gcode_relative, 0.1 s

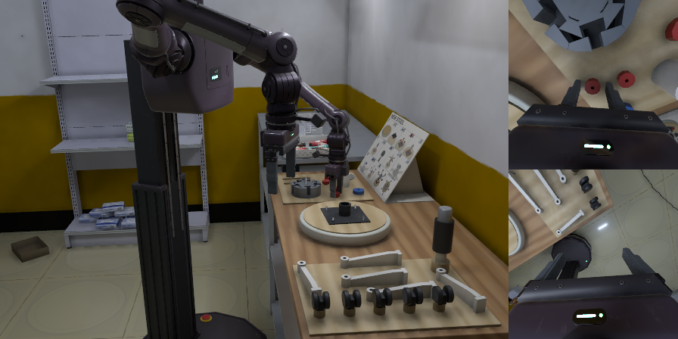R 443 -320 337, 0 0 -100, 0 -100 0, 110. L 385 455 28, 0 0 -100, 21 98 0, 47. Base. Camera 798 -1302 693, -38 88 -30, 92 39 -3

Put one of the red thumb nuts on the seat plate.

T2 G91 G1 X-0.2 Y0.1 Z-0.6 A-0.1 B-0.2 C0.0 S6.6
